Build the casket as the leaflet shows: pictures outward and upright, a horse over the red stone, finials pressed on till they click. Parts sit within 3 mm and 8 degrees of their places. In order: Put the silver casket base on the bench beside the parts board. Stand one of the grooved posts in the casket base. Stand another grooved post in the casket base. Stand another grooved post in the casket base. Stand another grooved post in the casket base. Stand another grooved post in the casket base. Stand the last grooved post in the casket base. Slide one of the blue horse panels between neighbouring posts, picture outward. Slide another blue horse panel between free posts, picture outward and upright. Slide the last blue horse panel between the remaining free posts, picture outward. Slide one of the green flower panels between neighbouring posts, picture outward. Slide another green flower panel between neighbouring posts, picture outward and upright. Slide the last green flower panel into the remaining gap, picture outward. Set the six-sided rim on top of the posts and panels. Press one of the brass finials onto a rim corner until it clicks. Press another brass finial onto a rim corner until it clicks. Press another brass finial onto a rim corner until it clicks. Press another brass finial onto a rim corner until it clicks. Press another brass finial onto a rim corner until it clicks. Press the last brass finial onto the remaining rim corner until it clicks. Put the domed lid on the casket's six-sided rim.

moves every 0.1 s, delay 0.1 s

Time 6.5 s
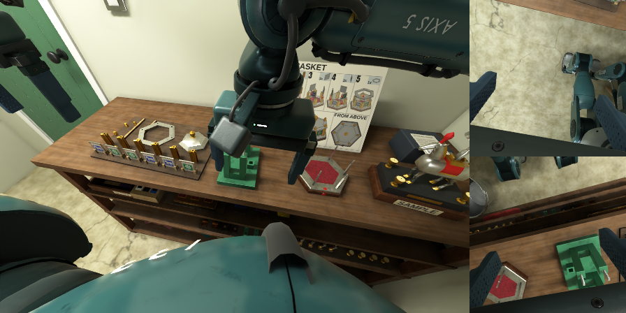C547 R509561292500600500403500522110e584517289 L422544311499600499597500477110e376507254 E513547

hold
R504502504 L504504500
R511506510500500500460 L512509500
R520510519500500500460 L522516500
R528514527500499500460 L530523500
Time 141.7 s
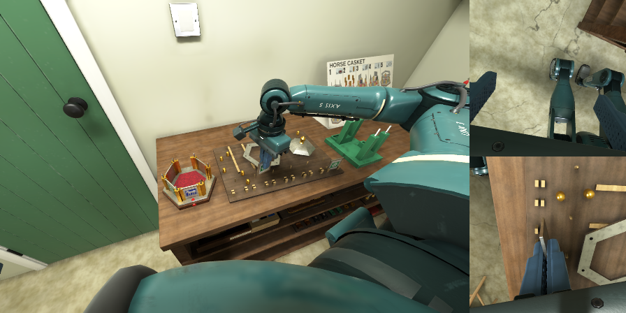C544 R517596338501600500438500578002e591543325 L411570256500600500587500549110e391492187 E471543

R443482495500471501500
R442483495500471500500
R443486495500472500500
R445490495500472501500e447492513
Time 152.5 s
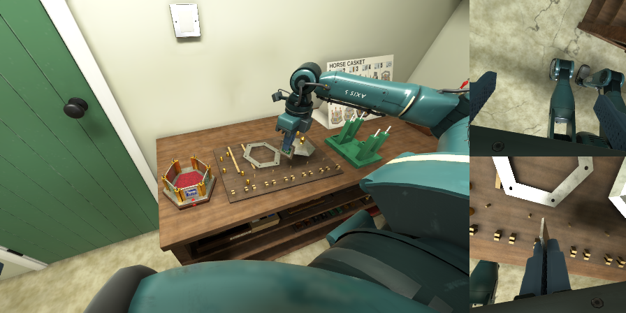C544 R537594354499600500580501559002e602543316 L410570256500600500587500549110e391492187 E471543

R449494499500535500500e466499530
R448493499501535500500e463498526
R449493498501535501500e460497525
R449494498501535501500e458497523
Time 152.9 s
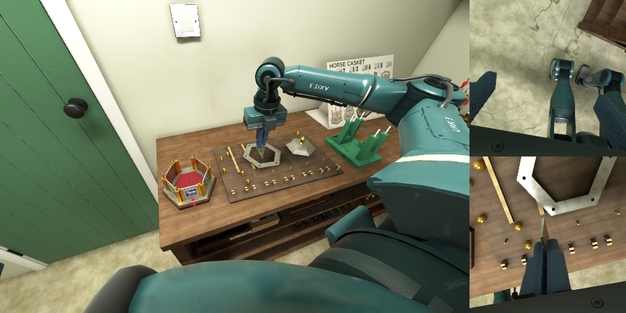C544 R516591354499600501599501513002e587542327 L411570256500600500587500549110e391492187 E471543

R448495499500535501500e458497520
R448495499500535501500e454495518
R449495499500535500500
R449496498501535500500
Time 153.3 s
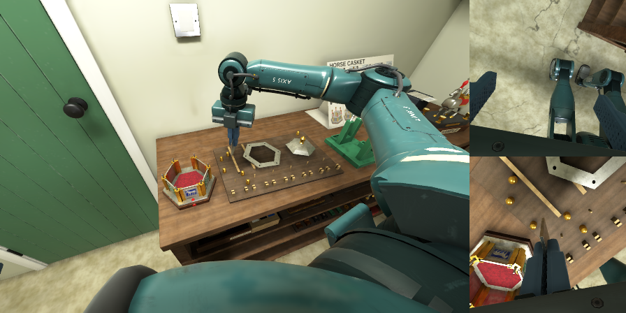C544 R491588353499600501590501457002e568540335 L411570256500600500587500549110e391492187 E471543

R449497498501535501500
R449498499501535501500
R449500499500535501500
R451502499501533500500
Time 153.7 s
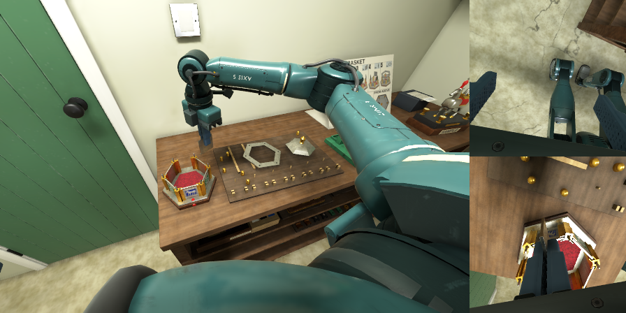C544 R473588353499600501563502423002e547539338 L411570256500600500587500549110e391492187 E471543

R458506499501529500500
R467510499501523501500
R480515499500514501500
R492516500500506500500
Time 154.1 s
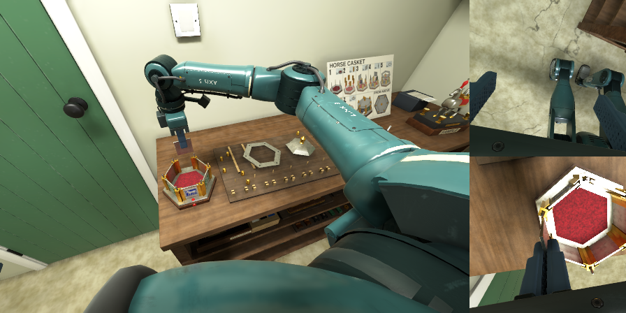C544 R458592352500600502534502406002e533540337 L411570256500600500587500549110e391492187 E471543

R498511500
hold
hold
hold
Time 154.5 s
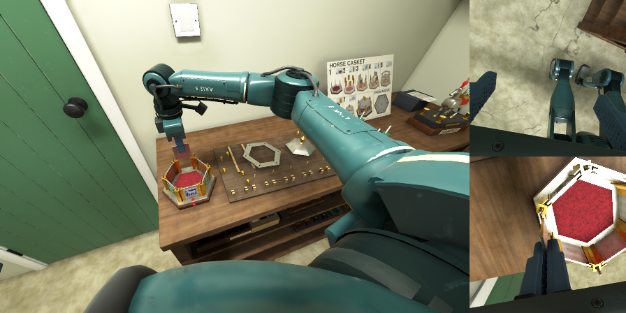C544 R458594352500600502533502406002e532542336 L411570256500600500587500549110e391492187 E471543

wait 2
R500501501500500501500
R500503501499501501500
R500505501499501501500
R500506500
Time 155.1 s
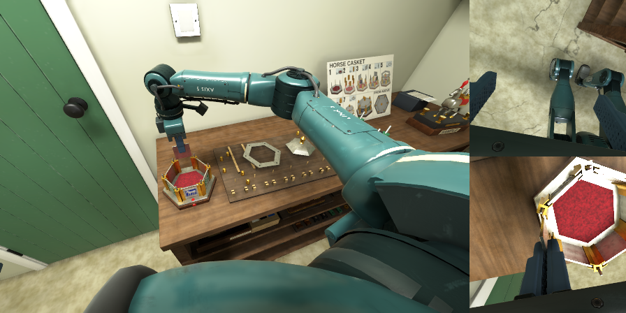C544 R458595352499600501532502405002e532542337 L410570256500600500587500549110e391492187 E471543

R500506500
R500505500
R500505500
R500505500
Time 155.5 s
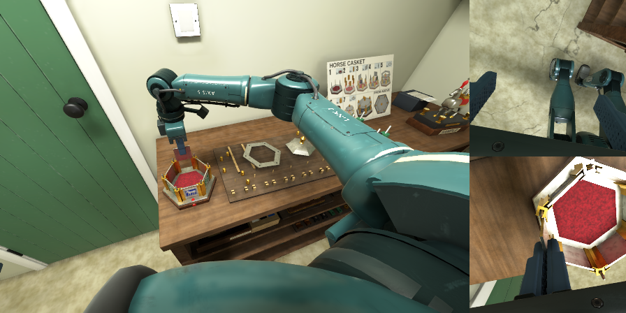C544 R458598353498600501532502405002e533544337 L411570256500600500587500549110e391492187 E471543

R500506500
R500506500
R500505500
R500505500
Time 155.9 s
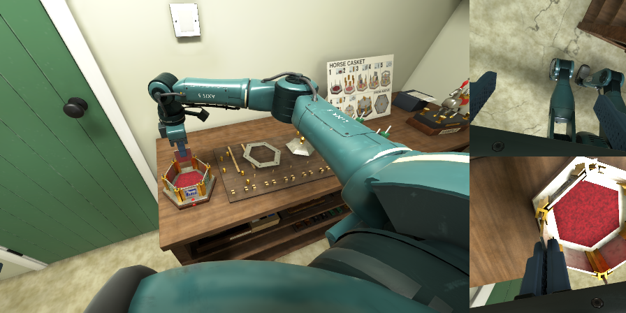C544 R458600353499600501532502405002e533545337 L411570256500600500587500549110e391492187 E471543

R500505500
R499506500
R499505500
R500505500
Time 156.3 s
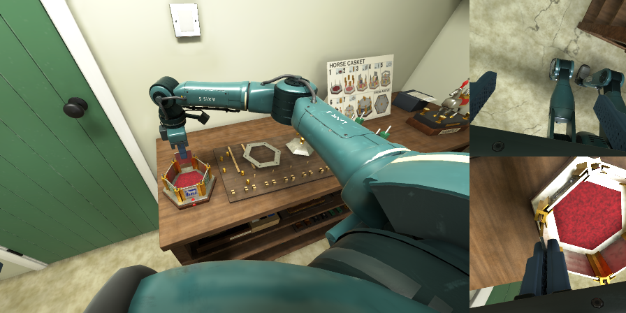C544 R457602352498600501532502405002e532546336 L411570256500600500587500549110e391492187 E471543

R501505500
R501506500
R500506500
R500506500
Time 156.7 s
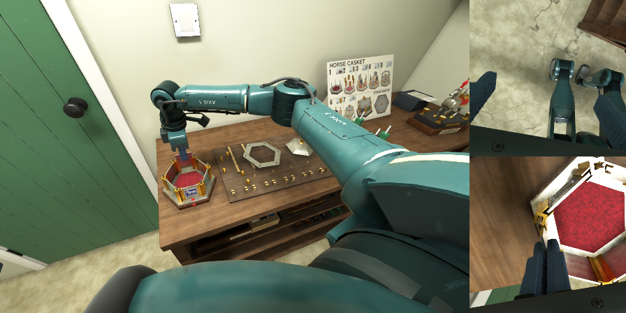C544 R458605352498600501532502405002e532547336 L411570256500600500587500549110e391492187 E471543

R499505500
R500505500
R500505500
R500506500
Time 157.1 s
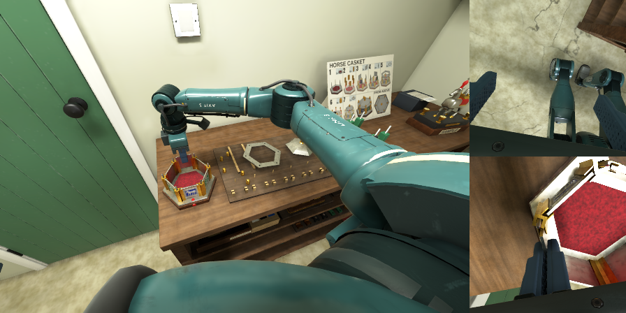C544 R458607352498600501532502405002e532548336 L411570256500600500587500549110e391492187 E471543

R500505500
R500505500
R500505500
R500506500
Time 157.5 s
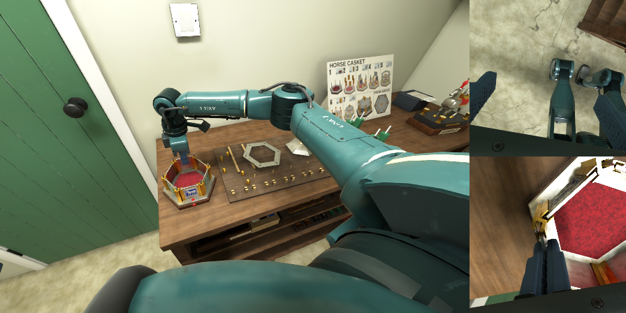C544 R458609353498600501532502405002e532549336 L411570256500600500587500549110e391492187 E471543

R500505500
hold
hold
R500501500500500500516
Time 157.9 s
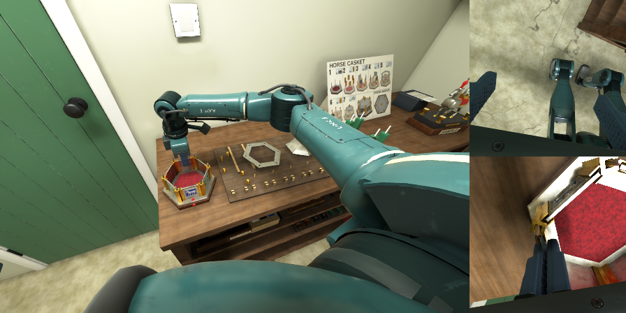C544 R457610353498600501532502405002e532550336 L410570256500600500587500549110e391492187 E471543

hold
hold
hold
hold
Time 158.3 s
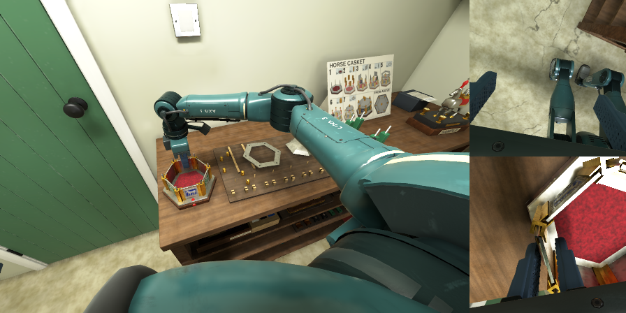C544 R458611352498600501532502405018e532550336 L411570256500600500587500549110e391492187 E471543

hold
R500494501
R500484500
R502473500
R505465500
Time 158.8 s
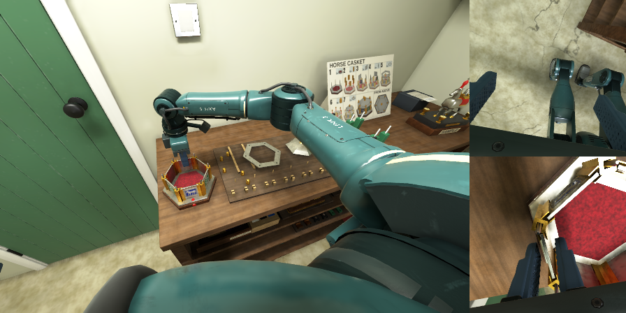C544 R458606352498600501532502405018e533547336 L411570256500600500587500549110e391492187 E471543

R518468502500500500516
R538480504499501501500
R554495507499502501500
R559503507499502501500
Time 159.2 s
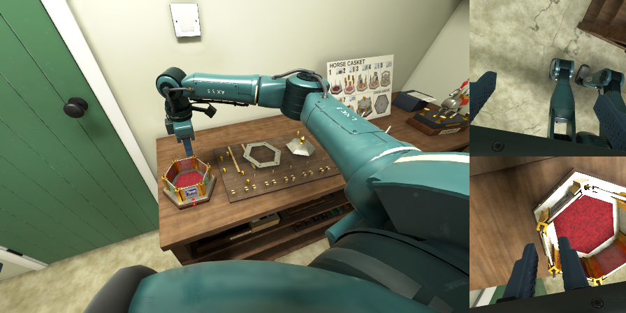C544 R472596354497600501531502405034e547543338 L410570256500600500587500549110e391492187 E471543

R560509506499502500500
R560512506499502500500e557503491
R559514506499502500500e555501487
R559514507498502501500
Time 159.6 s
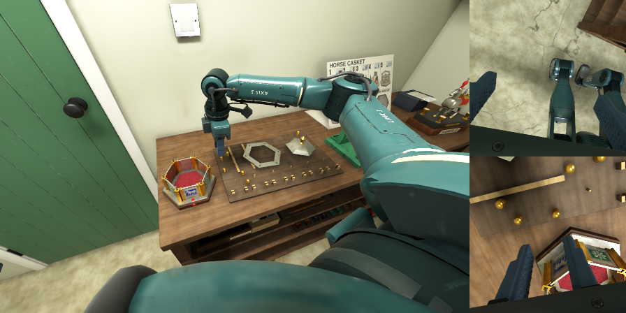C544 R494599356496600501528502404034e571544334 L411570256500600500587500549110e391492187 E471543

R558515507
R558516506499502501500
R555517505
R548517505499501500500
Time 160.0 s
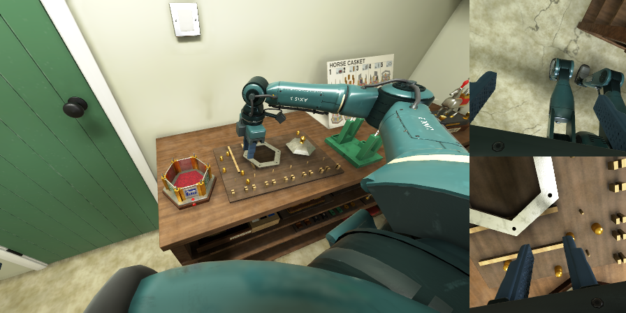C544 R518606359495600499526501403034e591546325 L411569256500600500587500549110e391492187 E471543

R536517504499501500500
R524516503
R513511502
R505505501
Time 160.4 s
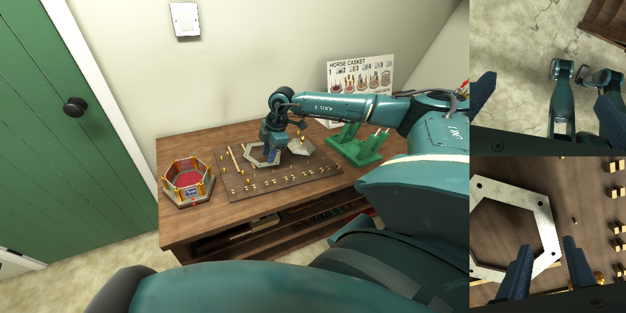C544 R532613361494600498525500403034e597547320 L410569256500600500587500549110e391492187 E471543

hold
hold
R499504499
R498508499
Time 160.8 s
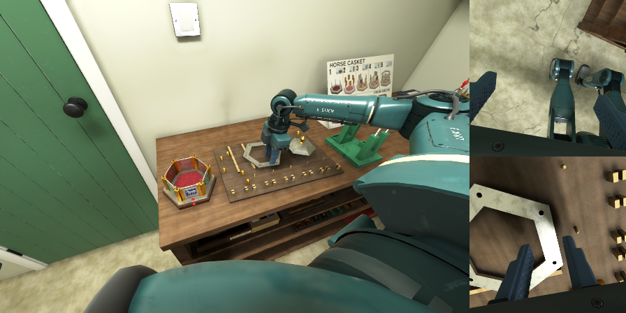C544 R532613361494600498525500403034e597547320 L411569256500600500587500549110e391492187 E471543

R498512499500500501500
R499513500
R500514500
R500512500
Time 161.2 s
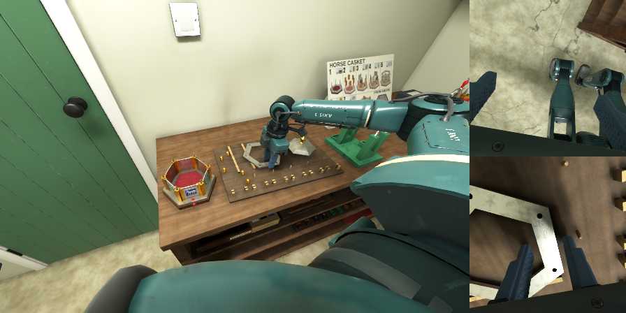C544 R532619360494600498525500403034e597549320 L410569256500600500587500549110e391492187 E471543

R500507500501499500500
hold
R500500499500500500500
R500500500500500500466
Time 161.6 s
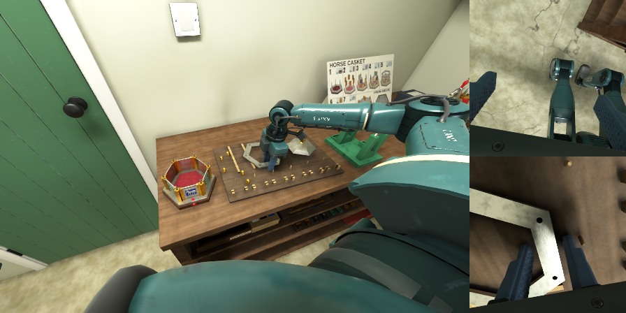C544 R532621360494600499525501403034e597549320 L410569256500600500587500549110e391492187 E471543

hold
R500500500500500500500
hold
hold
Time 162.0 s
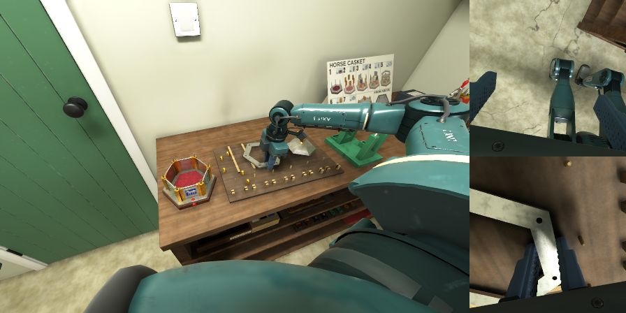C544 R532621360494600499525501403020e597549320 L410569256500600500587500549110e391492187 E471543

hold
R499490500
R497480499500499500500
R490470496500495500500
R482465492500489499500e492490507
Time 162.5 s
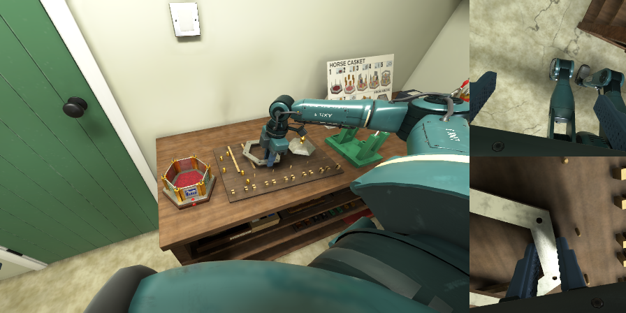C544 R529612359494600498530500405020e597548320 L410569256500600500587500549110e391492187 E471543

R470465487500482499500e485490512
R460469482501477499500e476492517
R452477478501473499500e469495520
R449482477501471499500
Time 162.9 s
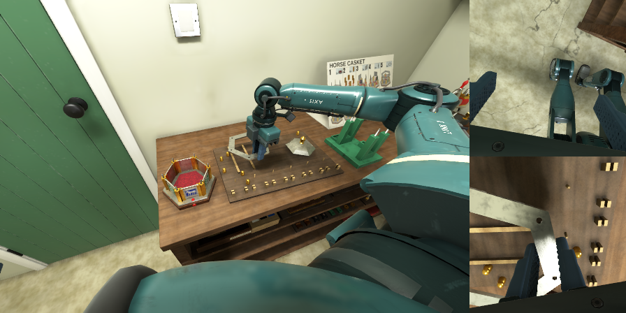C544 R515601353496600498556500417020e587545327 L410570256500600500587500549110e391492187 E471543

R448488476501469499500
R448491477501469499500
R449493478501471499500
R451495478501472500500
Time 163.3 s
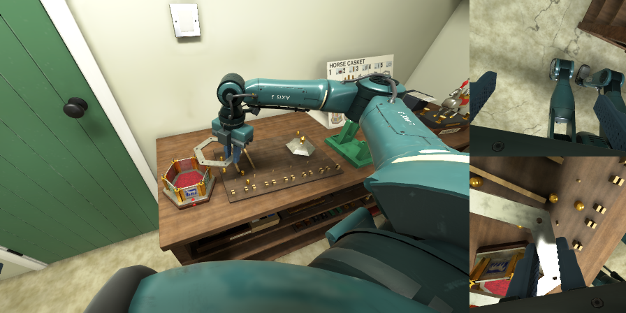C544 R493597343500600498586499450020e568544335 L411570256500600500587500549110e391492187 E471543

R458499481501476500500
R466502485501481501500e468497505
R477506490501487501500e479499502
R486507494501491501500
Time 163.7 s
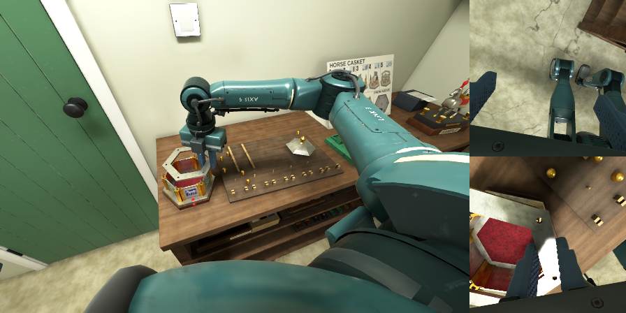C544 R479598336500600500597500477020e554543338 L411570256500600500587500549110e392492187 E471543

R494505497
R498502499
R500500500500500500500
hold
R500500500
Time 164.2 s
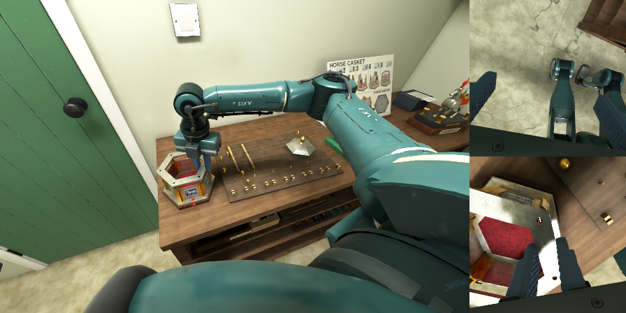C544 R477599335500600500598500481020e552544338 L411570256500600500587500549110e391492187 E471543

R501502499500500501500
R501504499
R501505499
R501505500
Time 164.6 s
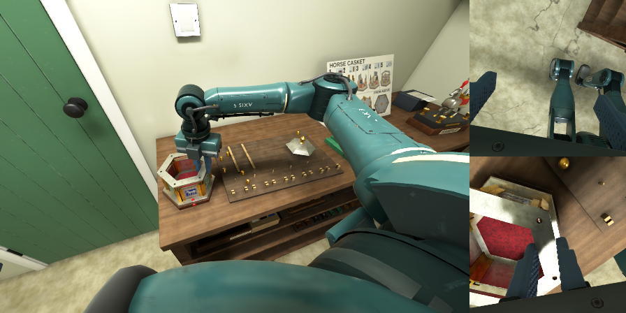C544 R477601335499600500598500481020e553545338 L411570256500600500587500549110e391492187 E471543

R500505500
R500505500
R500506500
R500506500
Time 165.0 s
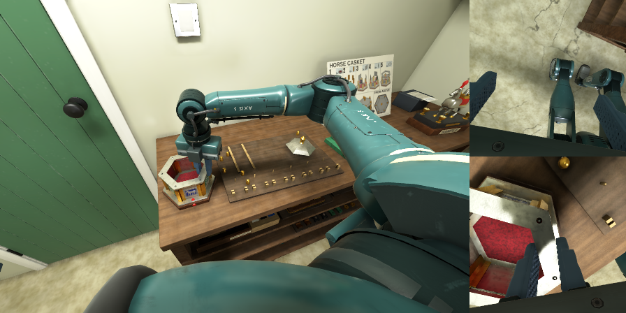C544 R477603335499600500598500481020e553546338 L411570256500600500587500549110e391492187 E471543

R500506500
R500505500
hold
hold
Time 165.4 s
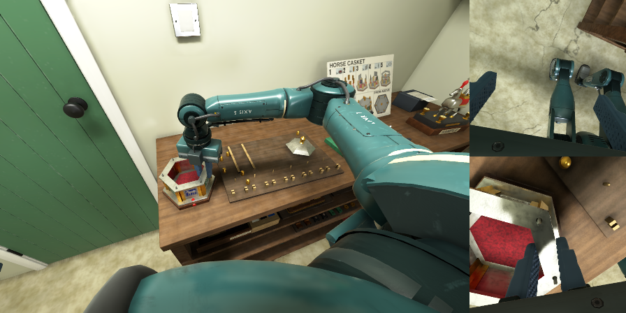C544 R477605335499600500598501481020e553547338 L410570256500600500587500549110e391492187 E471543

hold
R500501500500499500514
hold
hold
hold
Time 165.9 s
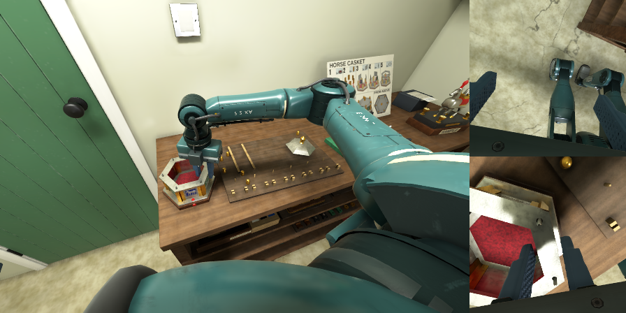C544 R477605335499600500598501482034e553547338 L411570256500600500587500549110e391492187 E471543

R500498500
R500489500
R500480502500501500491
R503474511500506500500
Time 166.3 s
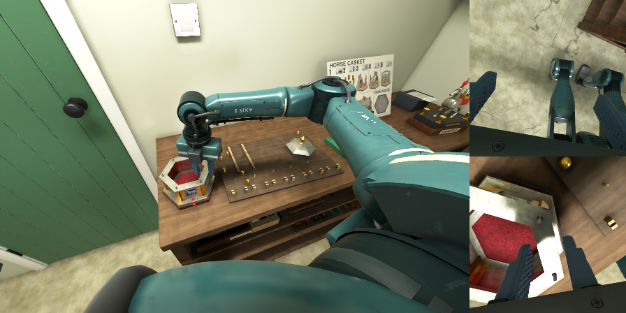C544 R477601335499600500598501481032e553545338 L411570256500600500587500549110e391492187 E471543

R507474523500512500500
R512486538500519499500
R515503549500524499500
R516517553500526499500
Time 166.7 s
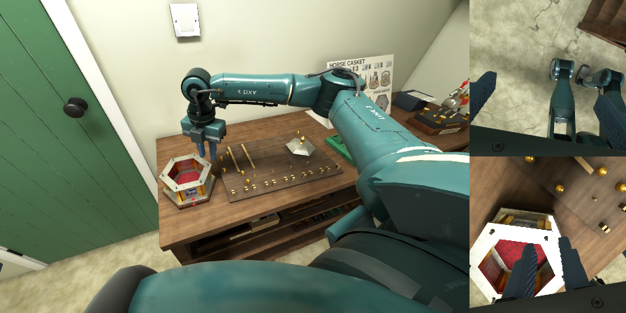C544 R481596350500600500590500457025e556543338 L411570256500600500587500549110e391492187 E471543

R515524550500525500500
R512530539501519500500
R508533527501513500500
R504530514501507500500
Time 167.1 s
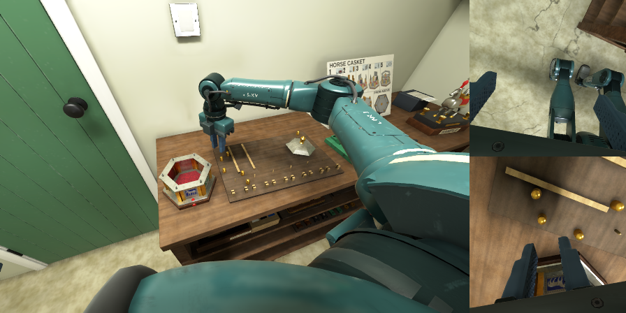C544 R487609368500600500574500432025e556548337 L411570256500600500587500549110e391492187 E471543

R502523506501504500500
R501512502
R500504501500500500500
hold
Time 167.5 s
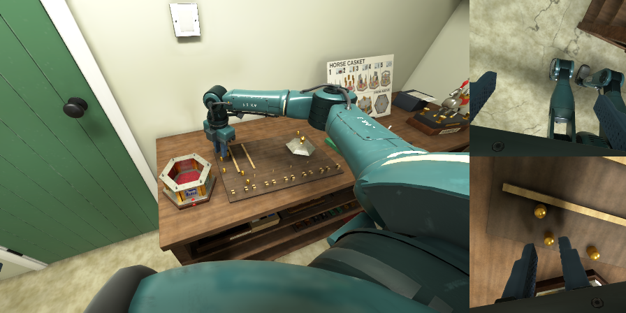C544 R487613369500600500572500431025e555550337 L411570256500600500587500549110e391492187 E471543

hold
R500504498
R500508498
R500512498
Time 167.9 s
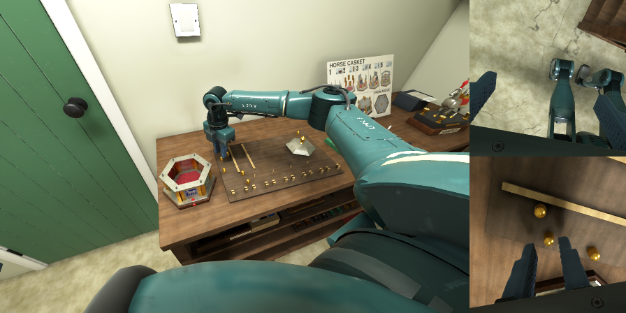C544 R487615368500600500572500431025e555551337 L411570256500600500587500549110e391492187 E471543

R500512499
R500513499
R500511500
R500507500
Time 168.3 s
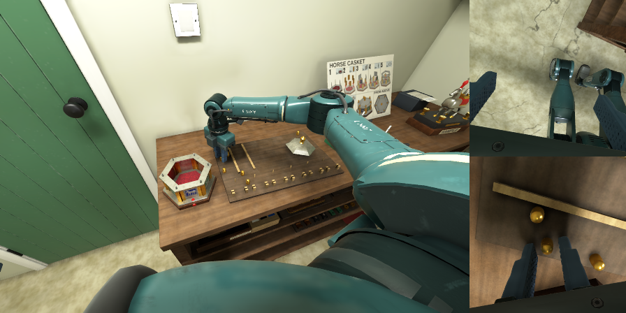C544 R487620368500600500572500431025e555553337 L411570256500600500587500549110e391492187 E471543

hold
hold
R500500500500500500475
hold
hold
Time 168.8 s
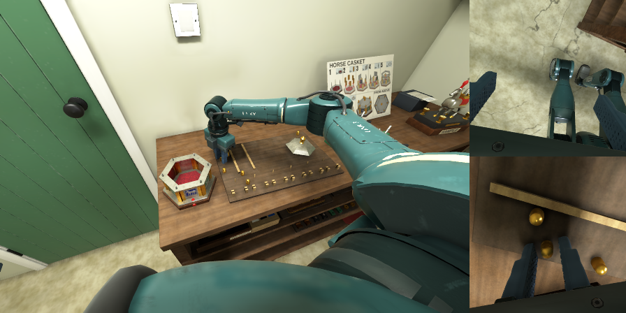C544 R487621368500600500572500431021e555554337 L411570256500600500587500549110e391492187 E471543

hold
hold
hold
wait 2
R499490500
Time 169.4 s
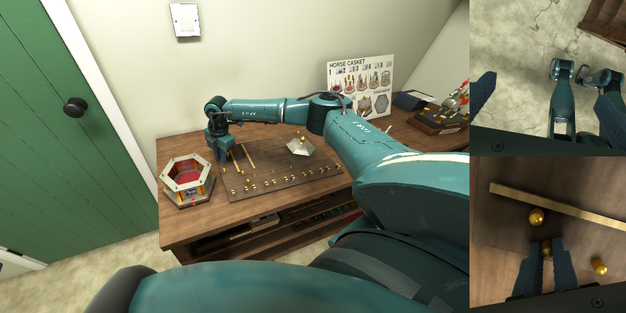C544 R487621368500600500572500431012e555554337 L411570256500600500587500549110e391492187 E471543

R496480498
R489469494
R482464489500499500500e488481503
R473460484500498499500
